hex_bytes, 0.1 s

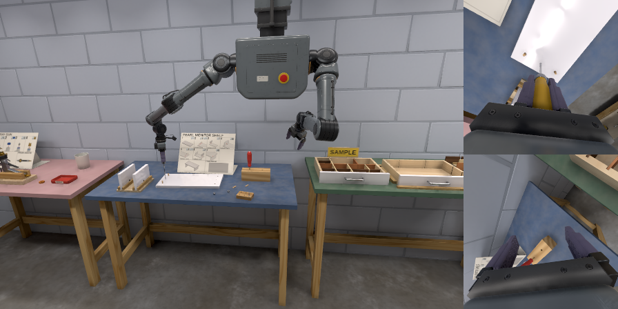R 377 485 1636, -12 84 53, 55 50 -66, 94. L -476 585 1680, 0 100 0, 26 0 -97, 27. Base. Camera 748, -1 32 95, 100 4 0

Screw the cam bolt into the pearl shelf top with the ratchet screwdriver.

8008008008008008000007FE8118008068057BEFF4800800800
